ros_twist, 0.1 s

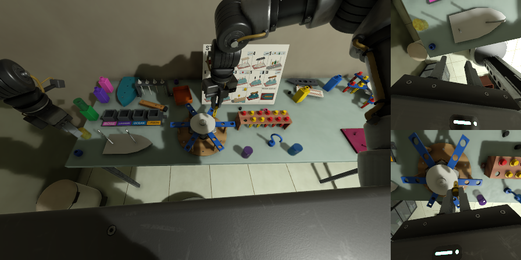R 506 -114 1018, 0 -1 -100, 21 -98 1, 14. L 409 400 1033, 0 0 -100, -48 -87 0, 44. Base. Camera 120 -4 1446, 54 -4 -84, -7 -100 0

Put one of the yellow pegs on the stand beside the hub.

right_twist: {linear: {x: -0.013, y: 0.229, z: -0.003}, angular: {x: 0.00, y: 0.00, z: 0.00}}
right_gripper: {position: 0.009}
left_twist: {linear: {x: 0.000, y: 0.000, z: 0.000}, angular: {x: 0.00, y: 0.00, z: 0.00}}
left_gripper: {position: 0.044}
cmd_vel: {linear: {x: 0.000, y: 0.000}, angular: {z: 0.00}}
